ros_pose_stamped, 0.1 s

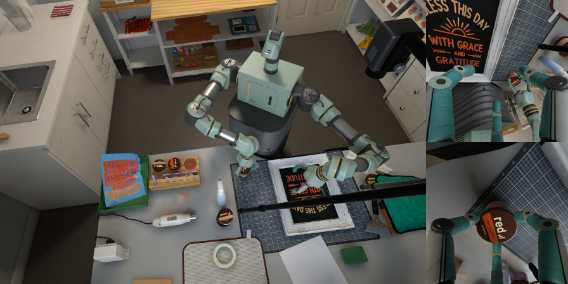R 383 64 59, -2 -6 -100, 62 78 -6, 63, tips 0 -39 145, 34 20 145, -35 20 145. L 399 342 219, 0 -38 -93, 99 -12 5, 89, tips 0 52 147, 46 -26 147, -45 -26 147. Base. Camera 945 308 1280, -43 -33 -84, -52 85 -7
right_pose: {position: {x: 0.3831, y: 0.0640, z: 0.0588}, orientation: {x: 0.331, y: 0.943, z: -0.032, w: 0.003}}
right_gripper: {position: 0.0632}
right_thumb: {thumb_x: 0.0000, thumb_y: -0.0392, thumb_z: 0.1453}
right_index: {index_x: 0.0340, index_y: 0.0198, index_z: 0.1448}
right_middle: {middle_x: -0.0349, middle_y: 0.0200, middle_z: 0.1454}
left_pose: {position: {x: 0.3986, y: 0.3418, z: 0.2190}, orientation: {x: 0.739, y: 0.646, z: -0.125, w: 0.145}}
left_gripper: {position: 0.0888}
left_thumb: {thumb_x: 0.0000, thumb_y: 0.0525, thumb_z: 0.1470}
left_index: {index_x: 0.0455, index_y: -0.0259, index_z: 0.1470}
left_middle: {middle_x: -0.0454, middle_y: -0.0263, middle_z: 0.1471}
base: {forward: 0.0000, left: 0.0000, turn_left: 0.000}

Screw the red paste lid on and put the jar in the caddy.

right_pose: {position: {x: 0.3806, y: 0.0618, z: 0.0547}, orientation: {x: 0.328, y: 0.944, z: 0.008, w: 0.031}}
right_gripper: {position: 0.0487}
right_thumb: {thumb_x: 0.0000, thumb_y: -0.0072, thumb_z: 0.1331}
right_index: {index_x: -0.0045, index_y: -0.0033, index_z: 0.1249}
right_middle: {middle_x: 0.0054, middle_y: -0.0027, middle_z: 0.1236}
left_pose: {position: {x: 0.3989, y: 0.3411, z: 0.2190}, orientation: {x: 0.739, y: 0.646, z: -0.125, w: 0.145}}
left_gripper: {position: 0.0893}
left_thumb: {thumb_x: 0.0000, thumb_y: 0.0527, thumb_z: 0.1470}
left_index: {index_x: 0.0458, index_y: -0.0260, index_z: 0.1470}
left_middle: {middle_x: -0.0456, middle_y: -0.0265, middle_z: 0.1471}
base: {forward: -0.0001, left: 0.0000, turn_left: 0.000}
